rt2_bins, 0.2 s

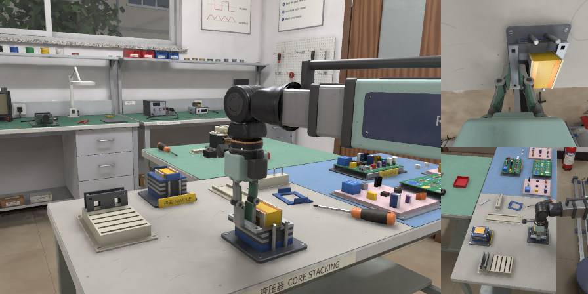R 581 100 68, 0 0 -100, 0 -100 0, 15. Base. Camera 25 510 343, 83 -52 -19, -53 -85 2

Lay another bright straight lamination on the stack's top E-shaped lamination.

0 128 128 128 128 128 128 188 128 128 128
